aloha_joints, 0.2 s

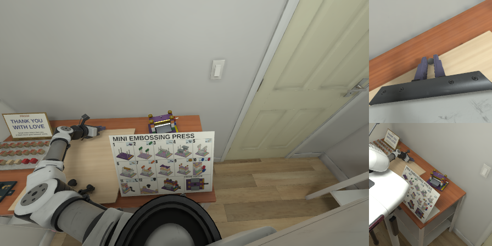R joints -65 79 96 49 49 46 67, 906 353 52, 69 -35 -63, -46 -89 -2, 17. Torso joints 681. Base. Head -15 46. Camera 248 -21 654, 67 -18 -72, -26 -97 0
[-1.133, 1.379, 1.675, 0.849, 0.846, 0.807, 1.163, 0.15, 0.681, 0.000, 0.000, 0.000, -0.263, 0.802]

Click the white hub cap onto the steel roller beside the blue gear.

[-1.163, 1.507, 1.765, 1.062, 0.933, 0.694, 0.981, 0.06, 0.681, 0.000, 0.000, 0.000, -0.261, 0.803]
